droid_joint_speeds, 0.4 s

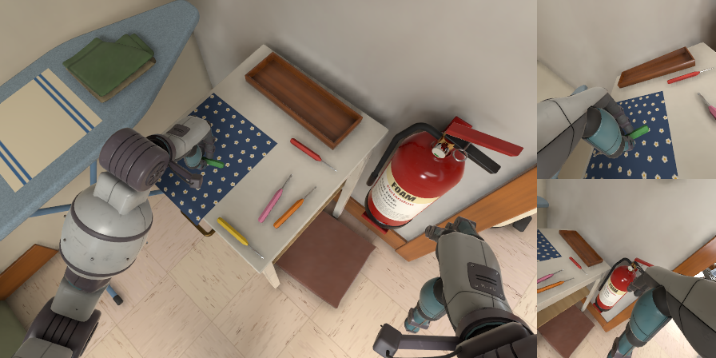R joints 92 53 -49 127 -127 97 -122, 666 -193 252, 1 0 -100, 100 0 1, 119, tips 21 -14 152, 30 130 154, 6 130 154. L joints 56 24 -8 110 16 -95 21, 769 295 80, 2 1 -100, -99 -14 -2, 7, tips 21 -42 154, 30 -68 155, 6 -70 155. Torso joints 413. Base. Camera 537 -27 782, 32 21 -93, 41 -91 -6

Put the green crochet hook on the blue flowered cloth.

[0.00, 0.00, 0.00, 0.00, 0.00, 0.00, 0.00, 0.00, 0.000, 0.000, 0.000, 0.000, 0.000, 0.000, 0.000, 0.000, 0.000, -0.12, 0.20, 0.14, -0.11, 0.62, 0.28, -0.65, 1.00, 0.000, 0.000, 0.000, 0.000, 0.000, 0.000, 0.000, 0.000, 0.000, 0.000, 0.000, 0.000, 0.000]
